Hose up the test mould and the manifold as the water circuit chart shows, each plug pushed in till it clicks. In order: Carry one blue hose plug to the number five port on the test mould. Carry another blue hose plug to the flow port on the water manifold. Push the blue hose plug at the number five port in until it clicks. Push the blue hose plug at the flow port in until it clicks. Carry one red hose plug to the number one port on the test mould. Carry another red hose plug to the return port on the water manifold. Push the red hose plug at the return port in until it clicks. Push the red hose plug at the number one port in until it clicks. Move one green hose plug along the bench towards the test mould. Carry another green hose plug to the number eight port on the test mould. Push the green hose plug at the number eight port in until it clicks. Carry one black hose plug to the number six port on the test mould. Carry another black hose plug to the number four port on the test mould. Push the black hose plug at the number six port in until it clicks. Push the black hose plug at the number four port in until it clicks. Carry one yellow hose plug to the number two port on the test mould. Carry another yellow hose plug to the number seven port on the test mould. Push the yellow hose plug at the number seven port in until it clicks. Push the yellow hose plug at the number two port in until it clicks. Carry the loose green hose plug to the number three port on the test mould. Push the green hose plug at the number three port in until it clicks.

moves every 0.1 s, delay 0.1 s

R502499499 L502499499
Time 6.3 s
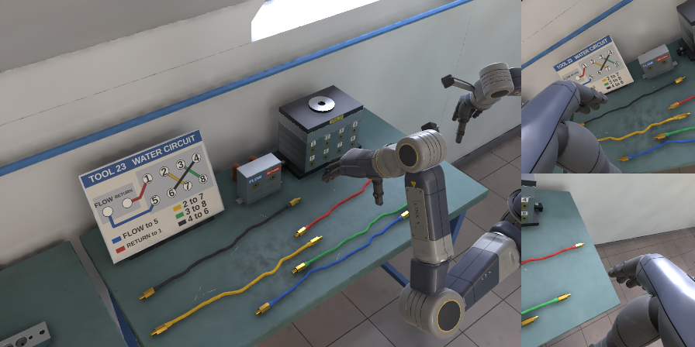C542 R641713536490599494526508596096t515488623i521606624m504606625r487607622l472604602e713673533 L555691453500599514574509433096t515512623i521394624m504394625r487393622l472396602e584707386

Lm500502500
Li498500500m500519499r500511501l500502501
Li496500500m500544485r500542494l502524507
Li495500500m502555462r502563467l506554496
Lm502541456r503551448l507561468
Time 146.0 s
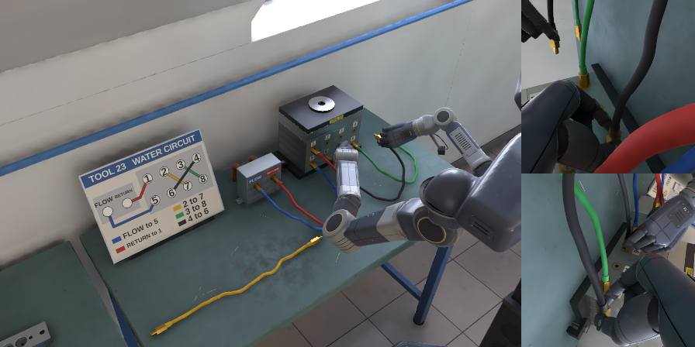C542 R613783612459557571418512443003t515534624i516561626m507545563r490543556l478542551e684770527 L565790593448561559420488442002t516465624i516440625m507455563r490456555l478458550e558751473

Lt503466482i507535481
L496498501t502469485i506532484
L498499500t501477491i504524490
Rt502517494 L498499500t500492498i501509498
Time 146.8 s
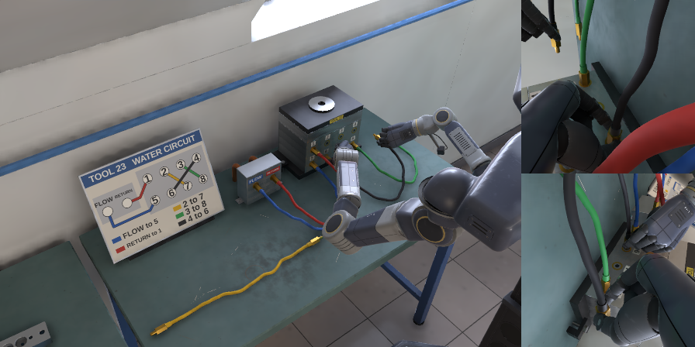C542 R612783612459558571419512443003t516534624i516561626m507545563r490543556l478542551e684770527 L565790593447561559420488441006t517467624i516437626m507455563r490456555l478458550e558751473

Lt499504500i499497499m500502503r500502504l500502504
Lt499503501i499497500m500501504l501503504
L502500497i499499500m500501507r500502507l500501504
L504501494501501501500m500500504r500501503l501500502
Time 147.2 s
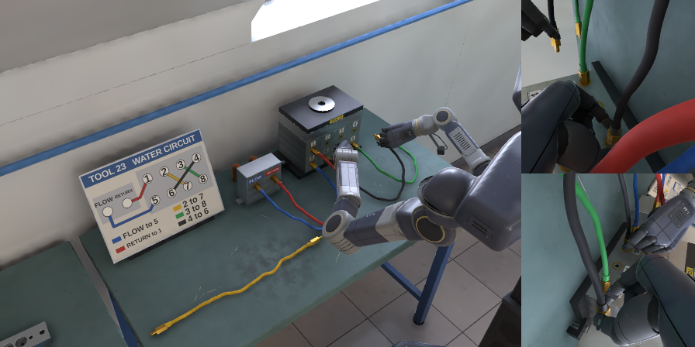C542 R612783612459558571419512443003t516534624i516561626m507545563r490543556l478542551e684770527 L565790593447561559420488441011t516471624i515434625m507456566r490458559l478460554e558751473

L507502491502502502500i500501500r500500502l500500502
L508502490m500500502r500500502
L508501491502501501500l500500502
Lm500500502r500500502
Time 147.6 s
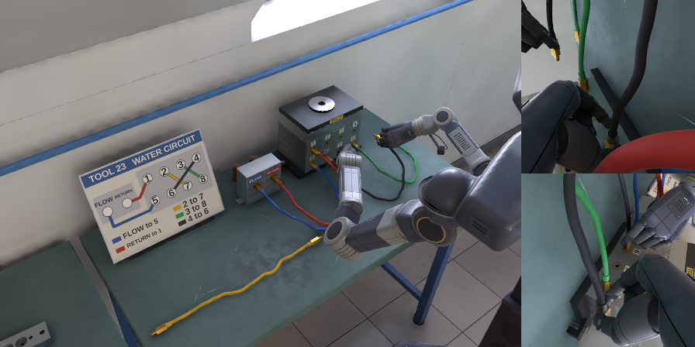C542 R612783612459558571419512443003t516534624i516561626m507545563r490543556l478542551e684770527 L567791590447559561419488442012t516472624i515434626m507456569r490459562l478460556e559754469

Lm500500502r500500502l501500502
L500499499m500500502
Lt499495500i500506500m499500503r500501502l501501502
hold
Lt500495500i501506500
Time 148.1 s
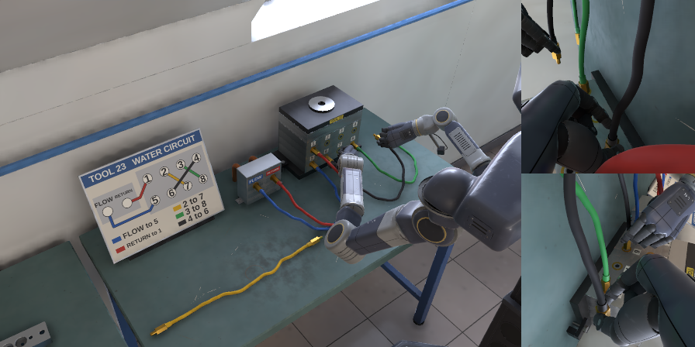C542 R612783612459558571419512443003t516534624i516561626m507545563r490543556l478542551e684770527 L568791589447558562419488443010t515471624i515435626m507457573r490459565l479461558e560755468

Lt500495500i501506500m500500501
Lt500500499i501506500
Lt500501500i500506500
Lt500494498i500506498
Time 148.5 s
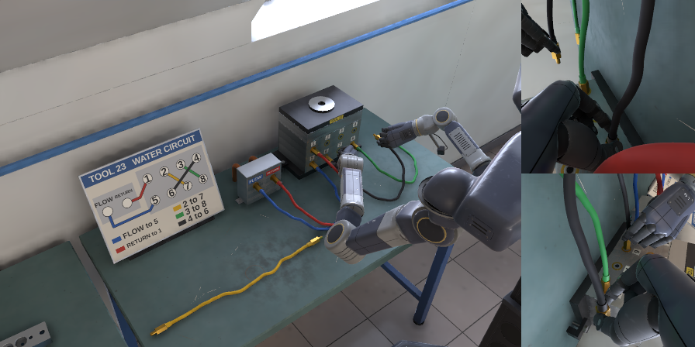C542 R612783612459558571419512443003t516534624i516561626m507545563r490543556l478542551e684770527 L568791589447558562419488443002t515467625i516442626m506457574r490460566l479461559e560755468

Lt501485496i502511495m500500497r500500497l500499498
Lt501482495i502512495l501500497
Lt502483495i502512495m500500497r500500497l501500497
L499498500i502514495m500500497r500500497l501500498
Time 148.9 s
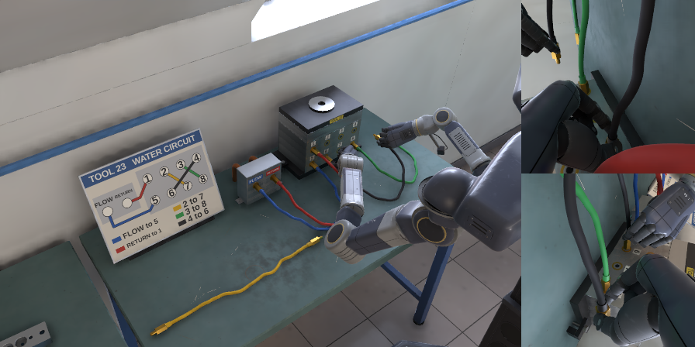C542 R612783612459558571419512443003t516534624i516561626m507545563r490543556l478542551e684770527 L568791589447558562419488443000t515466624i516444625m506457572r490460564l479461558e560755468

L496498503i503515494m500500497r500500497l500500498
L493498506t502484494i503516493m500500497r500500497l500500498
L490497507t501481493i503518492m500500497r500500497l500500498
L488497508t500478492i503519492m500500497l500499498
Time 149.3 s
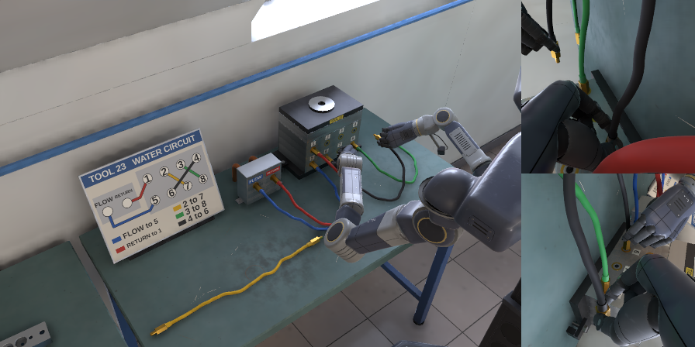C542 R613783612459557571419512443003t516534624i516561626m507545563r490543556l478542551e684770527 L568791590448558562419488443000t516465624i517444625m506456569r490460561l479461555e559754469

L486497509t500476491i504521491m500500497r500499497l500499498
L485497510t500476490i504522490m500500497
Lm500500497l500499499
L490497504m500499498r499499499l500499499
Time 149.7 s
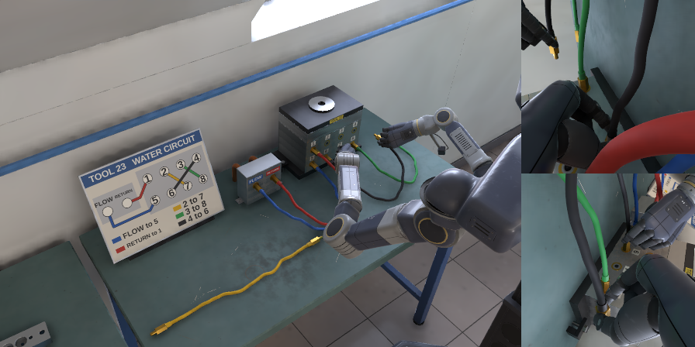C542 R613783612459557571418512443003t516534624i516561626m507545563r490543556l478542551e684770527 L567791591448559562418488443000t518464624i517445625m506456566r490460558l479460552e558752471

L495497500
L500498497
L505499494m500499499r500498499l500499499
L506498493
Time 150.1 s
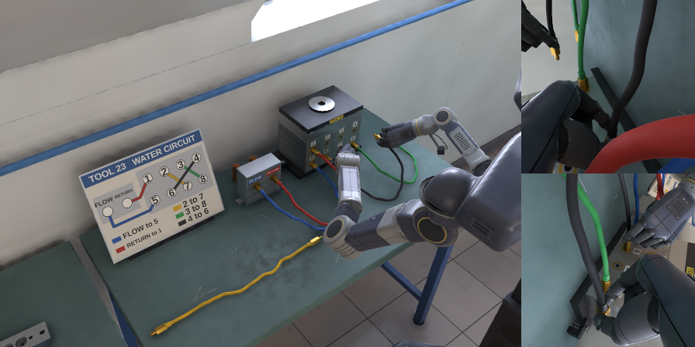C542 R612783612459558571419512443003t516534624i516561626m507545563r490543556l478542551e684770527 L567791591448558562419488443000t518464624i517444625m506455563r490459557l478459551e559754470

L506498493t501479492i503521491
L505498495t502477490i503523489
L504498497
L503498498
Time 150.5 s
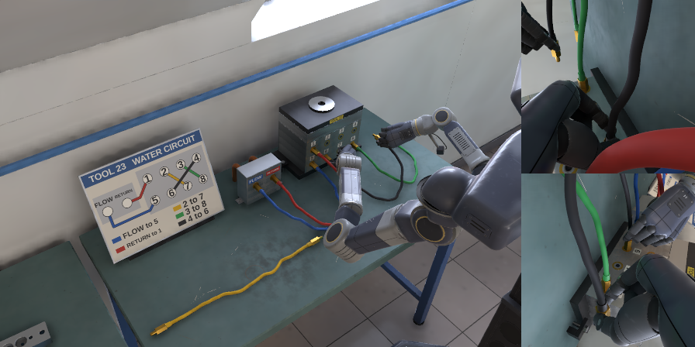C542 R612783612459558571419512443003t516534624i516561626m507545563r490543556l478542551e684770527 L567791590447557562419488442000t516464624i516444625m506455562r490457556l478458551e559755468

hold
hold
hold
Lt502481493i501519491m500501501r500500501l500501501
L505497496t502494497i500506496m500501505r500502503l501502504
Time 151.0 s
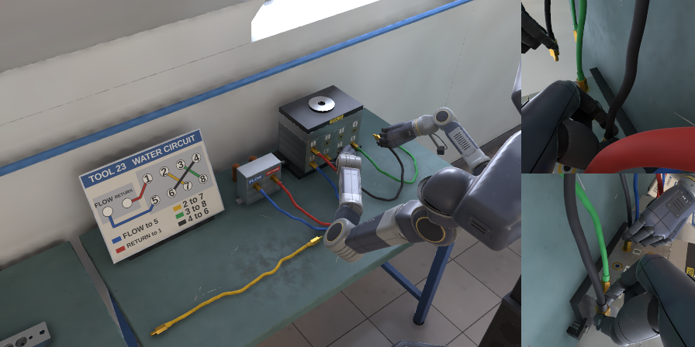C542 R612783612459558571419512443003t516534624i516561626m507545563r490543556l478542551e684770527 L567792590447558562419488442000t515463623i519446625m506455562r490457556l478458551e559755468

Lt501508500i498490500m500500507r500501505l501502506
L506496495t500514501i497484501m500501510r500502505
Lt499515501i497482501
L502497496i497490501m500501504r500500502l500500502
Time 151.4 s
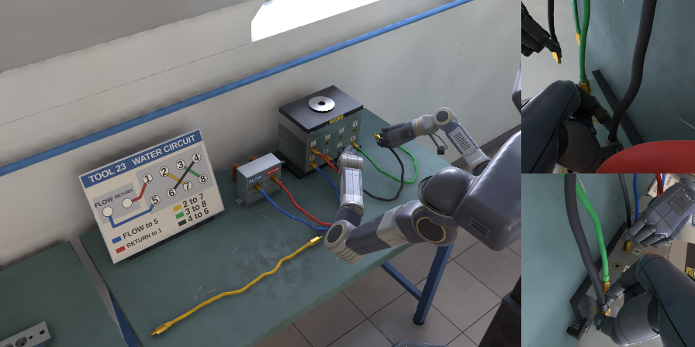C542 R612783612459558571419512443003t516534624i516561626m507545563r490543556l478542551e684770527 L568791589447558563419488443007t516469624i517438625m506456570r490459561l479460556e560755468

R500500500 L502491496t500503500i498497500r500500502
L504484494i499501500m500500501r500500502l500500502
R500497499 L505478492t500499500r500500502
R500494498 L504474491r500500502
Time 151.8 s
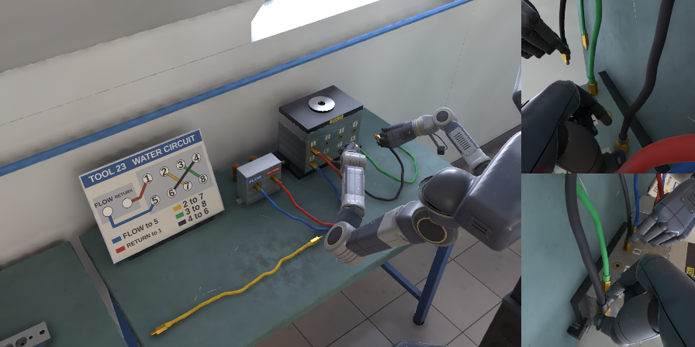C542 R612783612459558571419512443003t516534624i516561626m507545563r490543556l478542551e684770527 L570786587447558563419488443020t515478624i515429625m506457574r490459564l478460558e559756467

R499489497 L501469492i500501500
R496485496 L498466492l501501501
R490483492 L490466488e485489497
R483484487 L483469483
